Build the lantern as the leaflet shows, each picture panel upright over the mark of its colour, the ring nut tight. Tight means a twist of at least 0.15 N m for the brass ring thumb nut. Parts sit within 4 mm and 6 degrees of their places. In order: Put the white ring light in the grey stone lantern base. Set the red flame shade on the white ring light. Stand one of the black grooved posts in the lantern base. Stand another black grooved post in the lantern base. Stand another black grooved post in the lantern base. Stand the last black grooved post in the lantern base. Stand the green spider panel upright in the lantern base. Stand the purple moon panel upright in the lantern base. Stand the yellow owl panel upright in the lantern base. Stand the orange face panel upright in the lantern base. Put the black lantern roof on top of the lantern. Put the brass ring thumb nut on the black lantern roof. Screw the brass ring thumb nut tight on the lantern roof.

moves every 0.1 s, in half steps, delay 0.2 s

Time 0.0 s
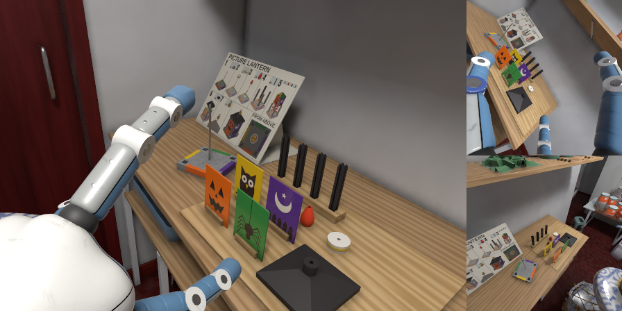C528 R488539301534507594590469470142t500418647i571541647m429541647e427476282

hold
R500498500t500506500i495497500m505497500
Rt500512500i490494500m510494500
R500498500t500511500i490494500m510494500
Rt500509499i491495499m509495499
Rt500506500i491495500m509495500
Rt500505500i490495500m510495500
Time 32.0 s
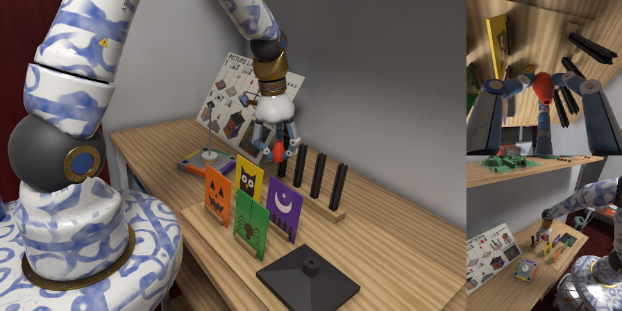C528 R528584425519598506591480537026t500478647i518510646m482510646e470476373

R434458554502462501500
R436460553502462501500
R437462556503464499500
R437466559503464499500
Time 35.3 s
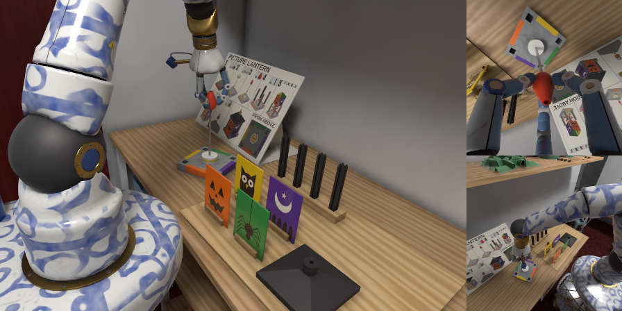C528 R490572465510598515543482588026t500478647i518510646m482510647e464479383

R500528500
R500534500
R500532500503500499500
R499524497513500495500
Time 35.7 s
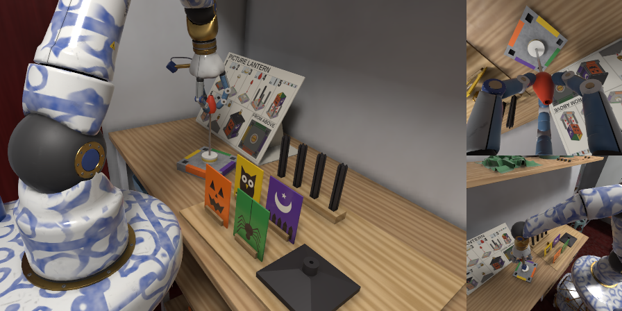C528 R490577465510598515543482588027t500478646i519510647m482510647e464480384

R499514494524500490500
R497508493531500487500
R499506494532500486500t500507498i495496498
R499508494531500487500t500507498i493495497m506494497
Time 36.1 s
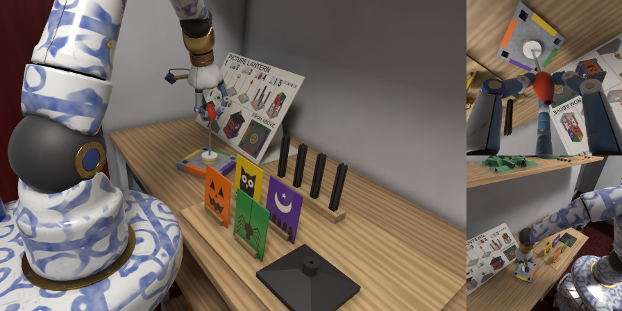C528 R490580465516594529542467584027t500478646i519510647m482510647e462477380

R499508497527500489500
R500506500511500495500m507493496
R501508503496500502500i491494495
R501524503i490494495
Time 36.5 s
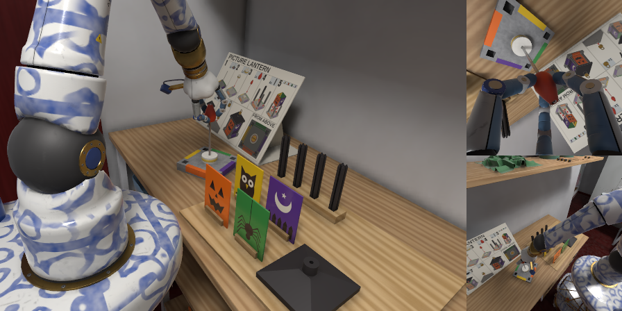C528 R490581464522587544539451578027t500480645i520511648m482510647e458475377

R501546503m508495496
R501562503t500505499i492495496m506496497
R502572501500500500500t500504499m506498498
R502576501i491495496
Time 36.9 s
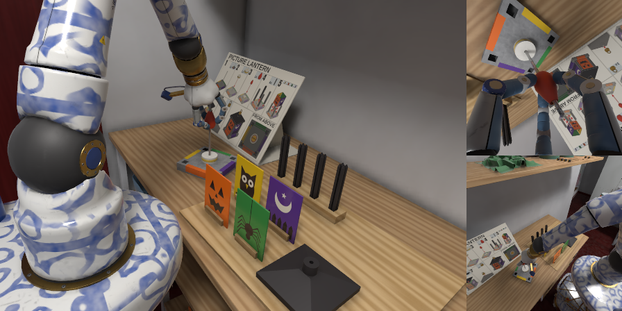C528 R490591464521589541540454579027t500479646i520510647m482509647e459478382

R501570503
R500552500t500504499i491496496m505498498
R500536500
R502524501m507498497
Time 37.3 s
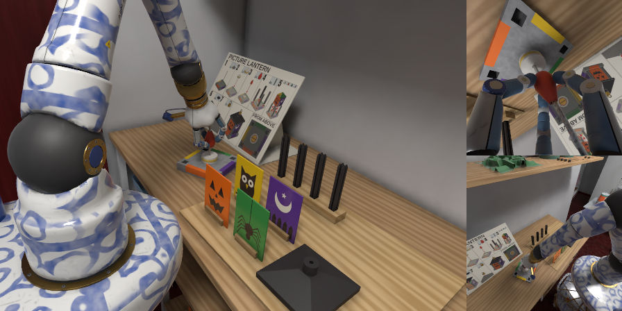C528 R490604464521589541540454579027t500479646i521510647m482509647e459484392

R502520501t500505498i489495495m508498497
R501512503t500506498m509497497
Rm508497497
Rt500505498
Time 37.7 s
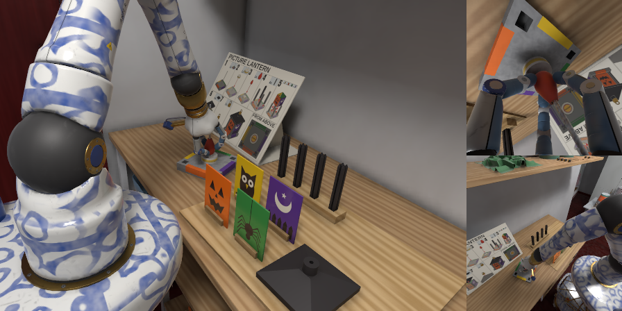C528 R490608464521589541540454579026t500480646i520511647m482510647e458486395

hold
Rt500504499i492496497m507498498
Rt500501500i497499499m502499499
R501498503t500499500i501500500m499500500
Rt500499500i501501500m499501500
Rt500498500i502501500m499502500
Rt500498500i502501500m498502500
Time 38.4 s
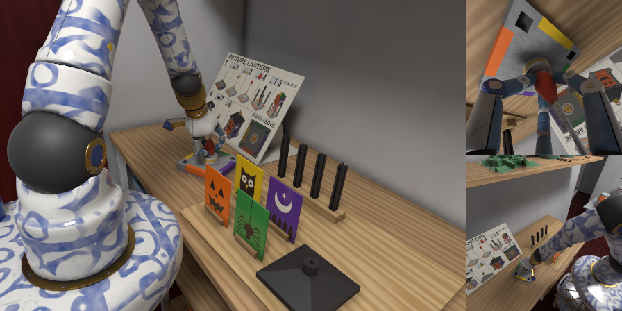C528 R490608464521589541540454579029t500478646i522511648m481509647e458486395

Rt500494500i504503500m494504500
Rt500492500i504503499m494504499
hold
Rt500498500
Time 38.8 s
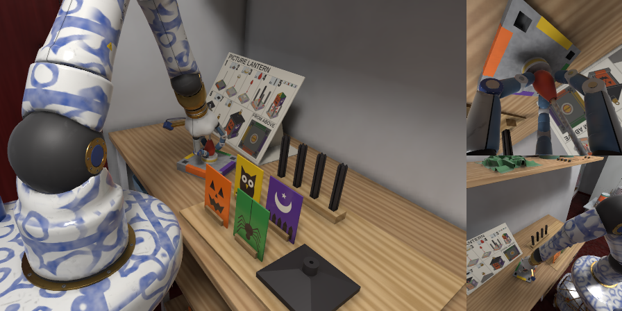C528 R490607465521589542540454579037t500474646i524513648m477512647e458486395

R499496497t500502501i496498500m503499500
R497482491t500508501i495498500
R493464483t500504500i495498500m504498500
R489448478t500506500i495498500m504498500
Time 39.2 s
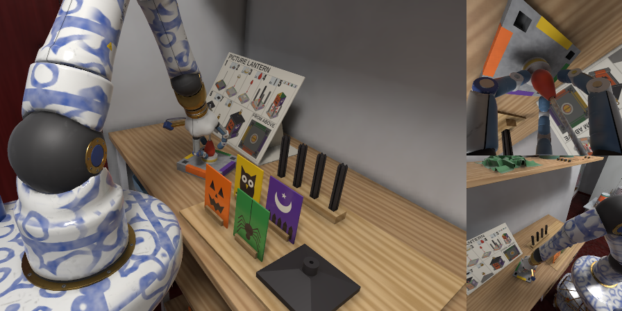C528 R490607464521589541540454579041t500471647i525514647m476514646e458485394

R488440472498498499500t500503499i496498499m503498499
R489428463496490495500t500509497i489494495m510494496
R495418458491480492500t500501500i498499500m501499500
R510418454487472486500t500505499i494496498m506497498
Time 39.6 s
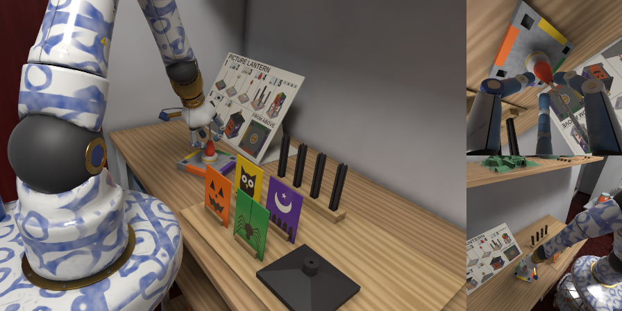C528 R487596459521588542538453580029t500477646i519511646m480512646e456477382

R525430454486468485500t500497501i505502502m497502502
R542442456486466485500t500498501
R557452457483466486500
R566462461485466487500
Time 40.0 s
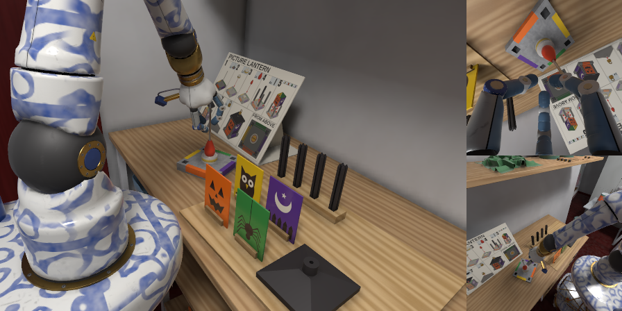C528 R490580450522590539517457589022t500480646i516509645m484510645e458471365

R572468462486466485500
R575474462486466485500
R575478465486466485500
R577480466485466487500
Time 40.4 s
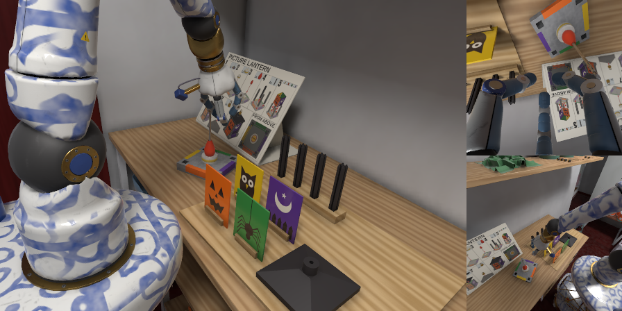C528 R504572441522591535490466594027t500478647i519510646m481511646e460469359

R578482464485466487500
R579484463485466487500
R578486464486466488500
R577488463486466488500
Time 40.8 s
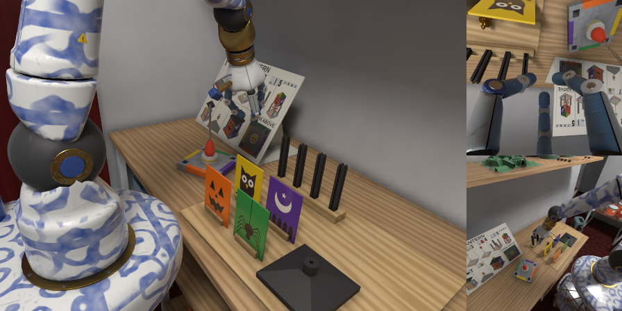C528 R522568432523593530462480590027t500478647i519510646m481511646e464470358

R576492460486464488500
R577494459485464487500
R577496459485464487500
R574500459486466488500
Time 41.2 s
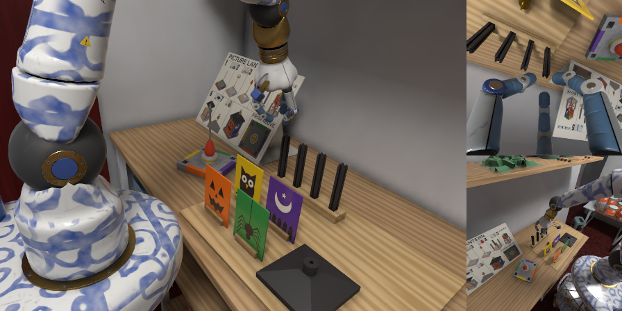C528 R536566425523594527441491580027t500478647i519510646m481511646e471472358

R574506456486466488500
R572514455485466490500
R571520457485466490500
R570534458487466491500
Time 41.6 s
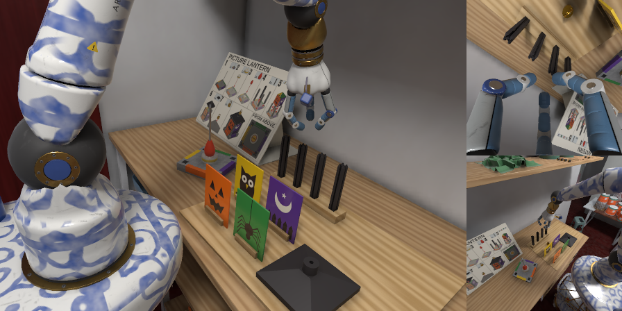C528 R554568415524595522421505561027t500478647i519510646m481511646e479475357

R562546460488470492500
R545552470492482494500
R523546484497492498500
R509528494
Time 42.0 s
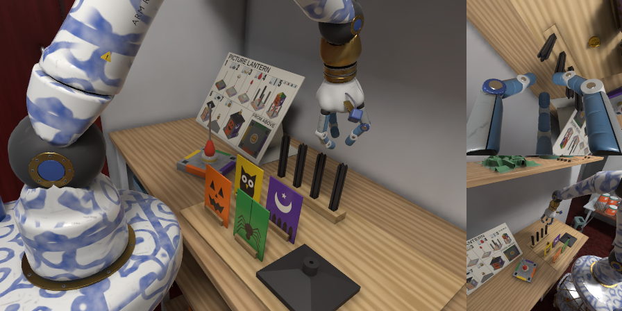C528 R567576407524595519411514543027t500478647i519510646m481511646e490480356

hold
hold
hold
hold
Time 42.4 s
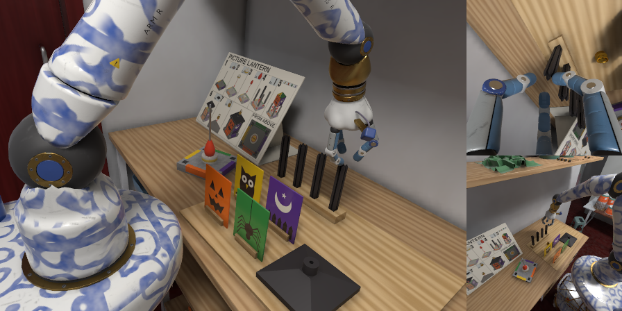C528 R568580406524595519410514541027t500478647i519510646m481511646e492481356

R498514499499500497500
R497530498
R498538499
R498538499t500503500i498500500m502499500
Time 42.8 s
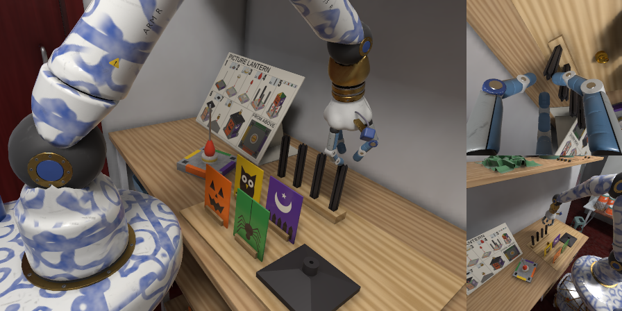C528 R568582406525595519410515541027t500478647i519510646m481511646e493482357

R498532499t500505500i496498500m503498500
R498522499t500505500m504498500
R500510500t500505500i496498500m504498500
Rt500505500i496498500m504498500
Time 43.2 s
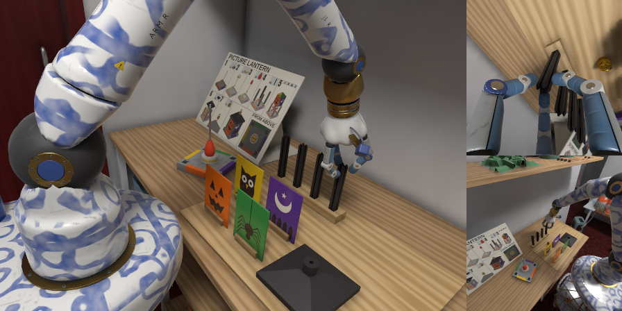C528 R567589406525595519410515541022t500482647i517510646m483510646e496484358

Rt500500499i496498500m499500500
Rt500499500
Ri496498500
Ri496498500
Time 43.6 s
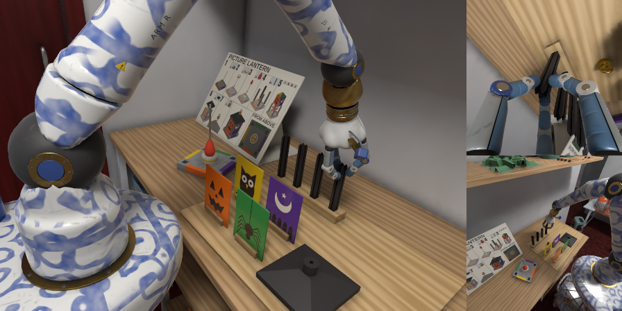C528 R567590406525595519410516541017t500484647i513508646m484510647e496484358

Ri496498500
Ri496497500
Ri495497500
Ri495497500
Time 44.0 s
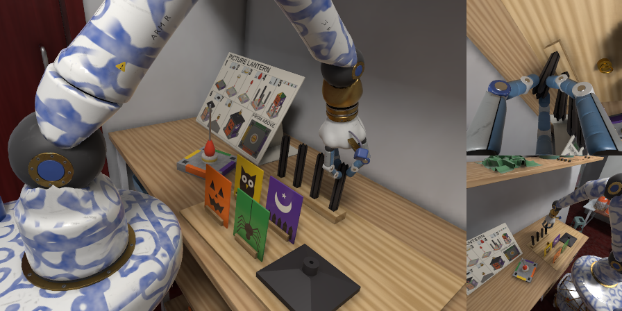C528 R567590406525595519410516541015t500483647i509506647m483510647e496484358

Rt500503499i497499498m503498499
Rt500508497i493496495m508495496
Rt500509496i492495494m511494495
R500496500m509495496
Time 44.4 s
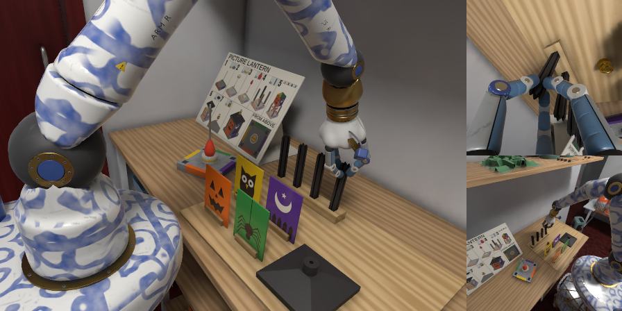C528 R567590406525595519410515541011t500484647i505503646m484509646e496484358

R500480500t500506497i494497496m508495496
R500460500i495497497m506495497
R493452500t500505498i496497497
R479456502i496498498
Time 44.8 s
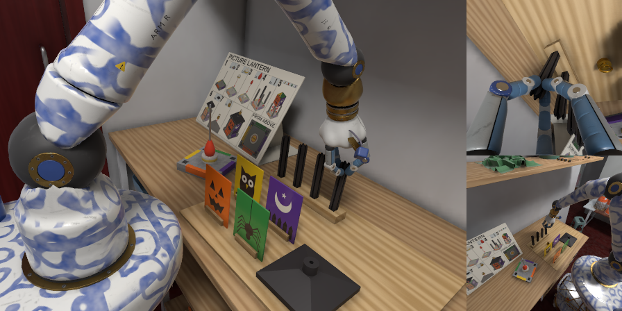C528 R568586406525595519410516542008t500486646i504503645m486509646e494483357

R451468515500496500500
R423478530500490500500m505495497
R407488547499486502500
R407494560499484502500
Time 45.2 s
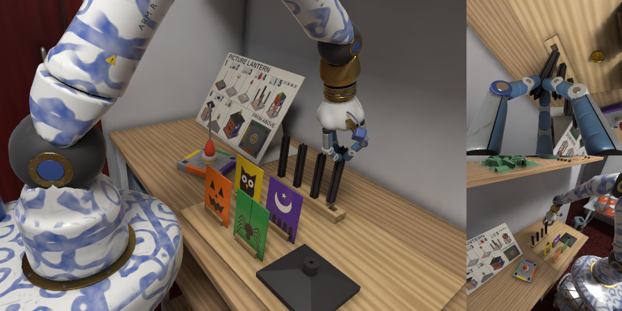C528 R558579409525595520409516539009t500485646i504503645m486509646e486477356

R414500572499484502500t500506497i495497497m507494497
R418500580499484502500m507494496
R425500587500486500500
R432502591502486501500
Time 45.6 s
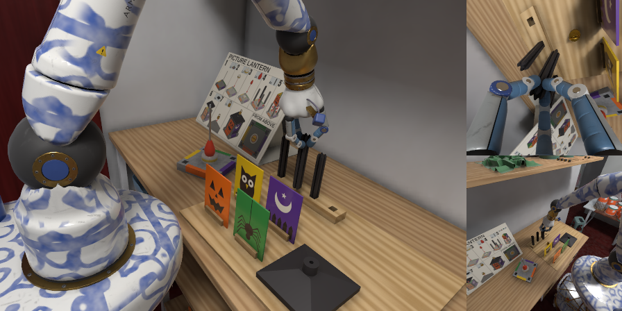C528 R542578421523595522406516530008t500485646i504503645m486509646e479475360

R437502595502484501500
R441502596502484501500
R443502597500484500500
R445502601500484500500
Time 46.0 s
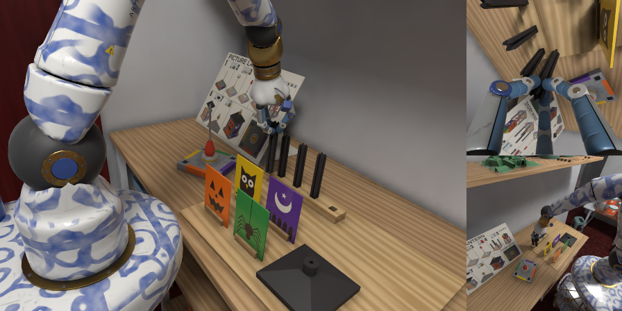C528 R528579440520595524403516519008t500485646i504503645m486509646e478477368

R445504598503486499500
R444504595503486499500
R445504579503488499500
R451508561
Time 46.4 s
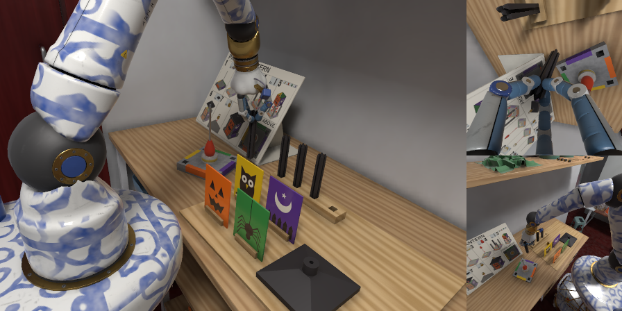C528 R516580461517595526402516509008t500485646i504502645m486509646e479482380

R466514535
R481516516
R495510504
hold
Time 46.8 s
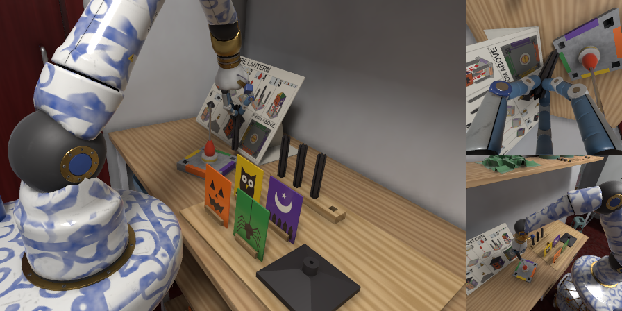C528 R507582473516595527401516505008t500485646i504502645m486509646e478485386

R501500498500498500500
hold
hold
R498500499t500507497i496498498
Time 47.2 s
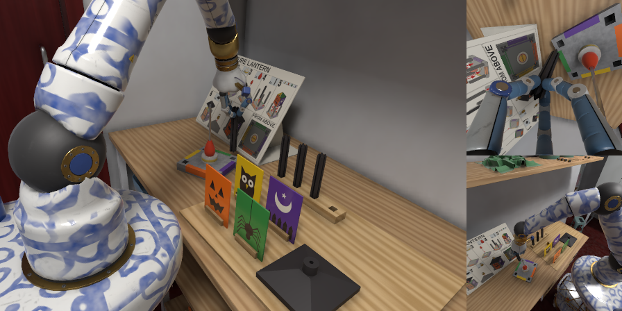C528 R507583472516595527401516504008t500485646i504502645m486509646e478485386

R498502496500502500500
R498504492
R500504490501502498500
R501504488501502498500
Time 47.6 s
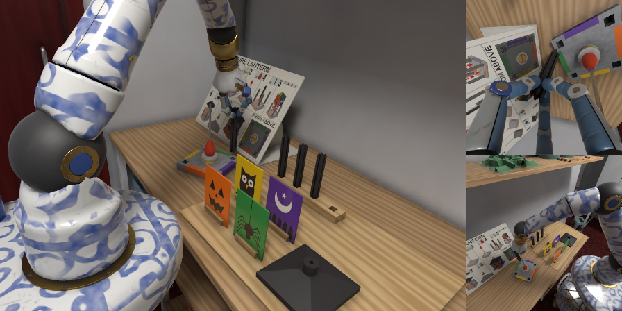C528 R506584472516595527401515505008t500485646i504503646m486509646e478485385

R498504489501504498500
R500504490
R498506489500502500500
R501504488500502500500
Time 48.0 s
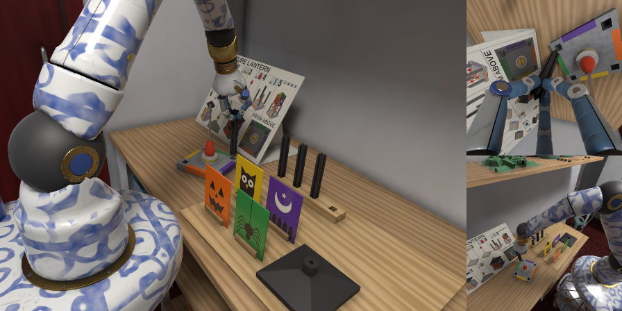C528 R506584470518594528402517507008t500485646i504503646m486509646e476484384

R500504490502504501500
R500506490m506493496
R500508493
R499510497
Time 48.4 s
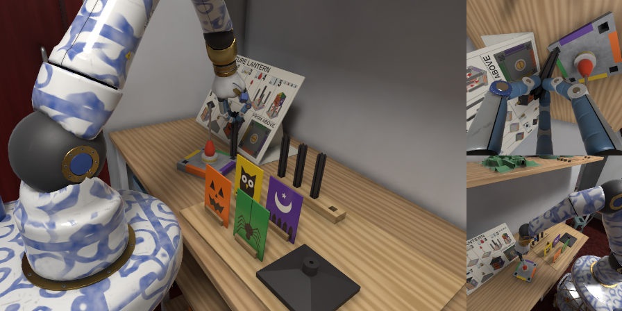C528 R506586468518594528402516509008t500485646i504503646m486509646e476483383

R500510500
R500510500501500498500
R500510500
R498512499
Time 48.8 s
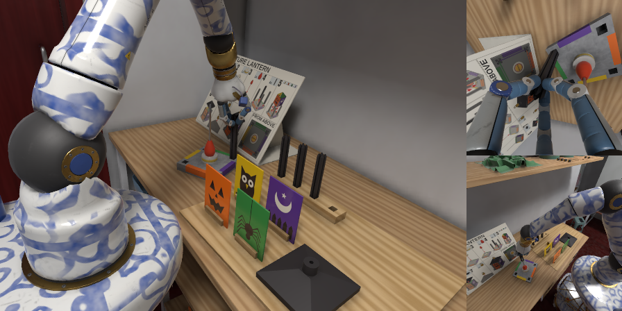C528 R506588467518594528402516509008t500485646i504503646m485509646e476484384

R500512500
R500512500
R500510500
R500510500
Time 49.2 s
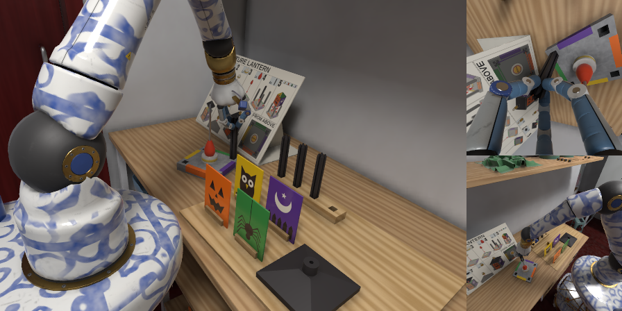C528 R506590467519594529402517509008t500485646i504503646m485509646e476484385

hold
hold
R500500500
hold
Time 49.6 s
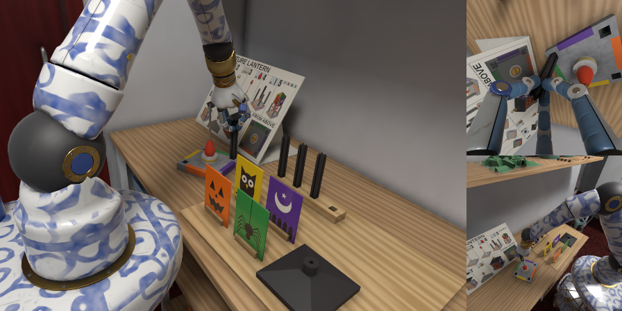C528 R506591467519594529402517509008t500485646i504502645m485509646e477485386

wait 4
R500498500t500504498i498499499m504496498
Rt500501500i499500500m501499500
Rt500499500i501500500m499500500
Rt500499500i501501500m499501500
Rt500498500i502501500m498501500
Rt500497500i503502500
Rt500494500i509505501m494503500
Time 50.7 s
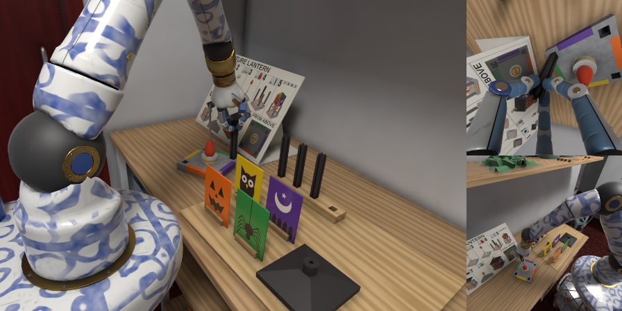C528 R506591467519594529402517509012t500483647i505503646m484510646e477485386

Rt500496500i512507501m495502500
Ri511506501m497501500
R500496500m501500500
R500480500m502499500
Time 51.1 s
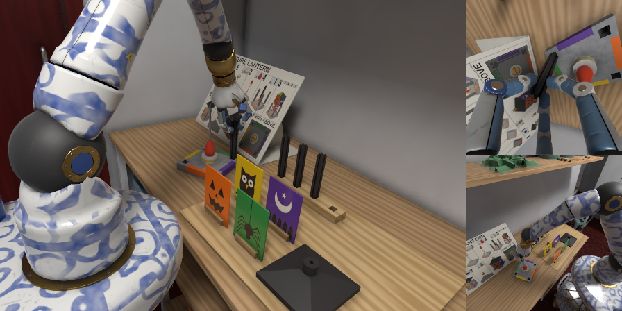C528 R506591467519594529402517509027t500478647i516509646m479512646e477485386

R501462498
R506454495
R517454485500502500500
R537458467497506501500
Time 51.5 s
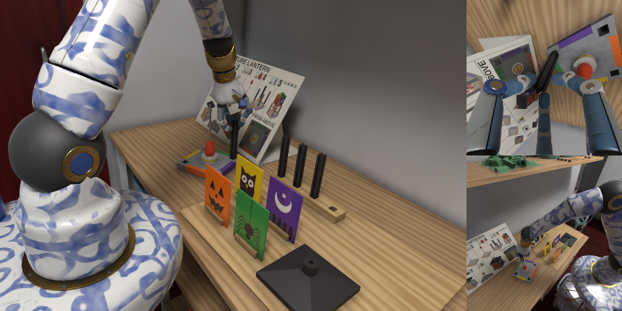C528 R506586467519594529402517509028t500478647i519511647m481511646e476483383

R556460447497512501500
R570466434500514500500
R575472430500516500500
R579476428498516499500
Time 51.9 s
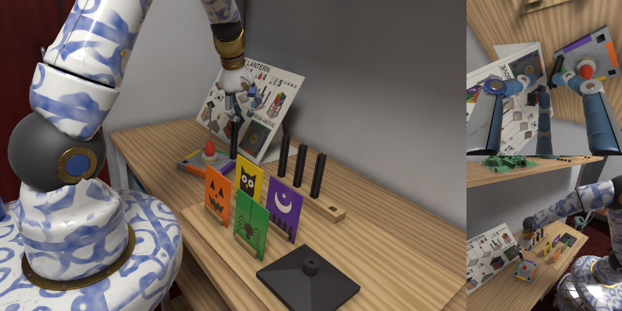C528 R515578459520594527403517515028t500478647i519511647m481511646e476479374

R580484426497516501500
R577492427498516499500
R580498426498518499500
R579504428498518499500
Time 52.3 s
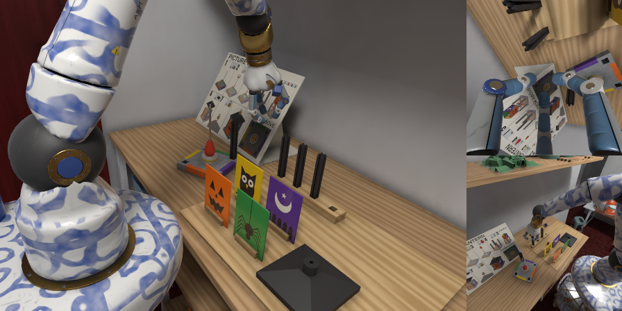C528 R532573444523594524405517526028t500478647i519511647m481511646e478477367

R580512426498516499500
R576520429499516497500
R570524434499514497500
R555524448500508500500
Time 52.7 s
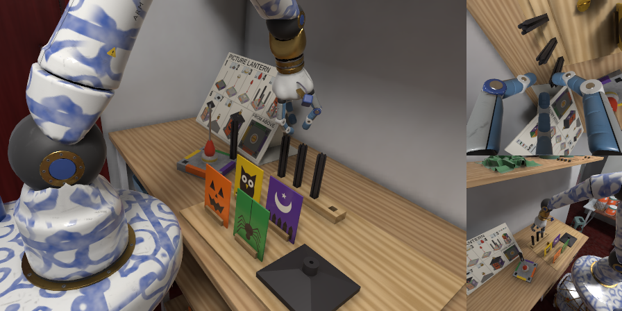C528 R550576426527594520409518538028t500478647i519511647m481511646e483478363

R539522464500504500500
R521516480
hold
hold
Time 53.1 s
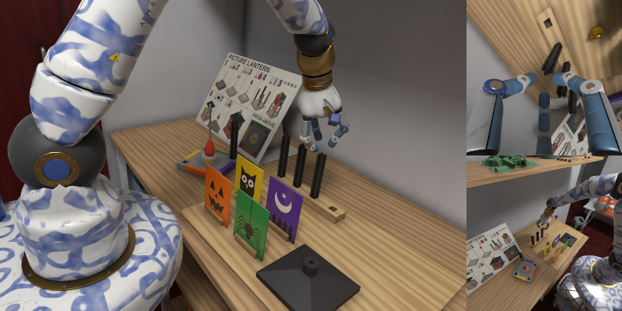C528 R559580418528594519411518542028t500478647i519511647m481511646e488480361

hold
R497514501
R497530501501502498500
R499538502
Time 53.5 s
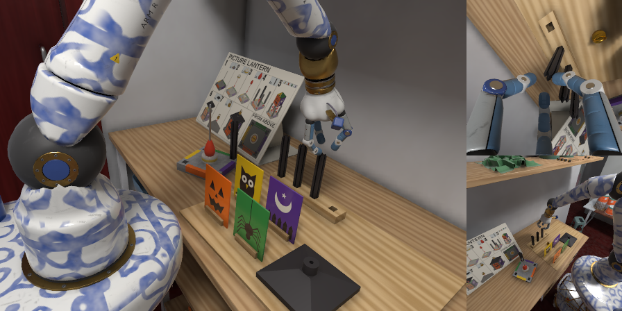C528 R559581418528594519411518542028t500478647i519511647m481511646e488480361

R499536502t500503500i497498500m502499500
R498530499t500505500i495497500m504498500
R498522499t500505500
R500510500t500505500i495497500m504498500
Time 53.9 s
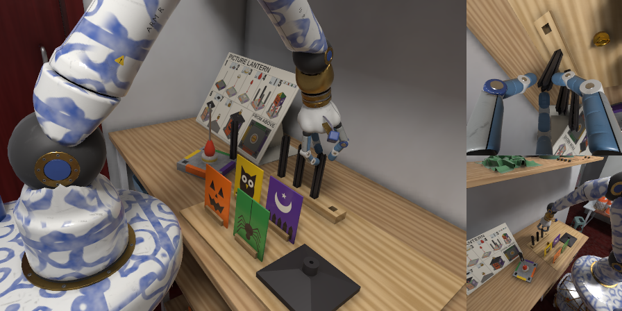C528 R559589418529594519411519543023t500481647i517510647m482510646e491482363

Rt500505500i495497500m504498500
R500500500t500501500i495497500m499500500
Rt500503498i497498498m503498498
Rt500507496i492496495m509495495
